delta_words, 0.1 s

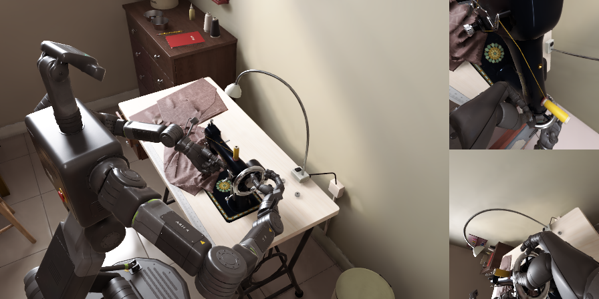R 122 949 912, -49 0 87, 84 26 48, 43, tips 15 18 124, 24 76 125, 6 76 125, -10 40 66, -21 39 60. L -7 1001 1016, 75 -17 -64, -34 -92 -16, 0, tips 14 -39 124, 16 -54 126, 7 -44 66, -10 -42 60, -21 -41 54. Base. Camera 1967, 0 67 74, 100 0 0

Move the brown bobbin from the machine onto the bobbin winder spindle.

R right 0 open 1t500500500i500500500m500500500r500500500l500500500 L right 3 up 1 near 4 tipaway 2 cw 1 tipleft 1t501493498i501507498m500500500r500500500l501500499 B500500500
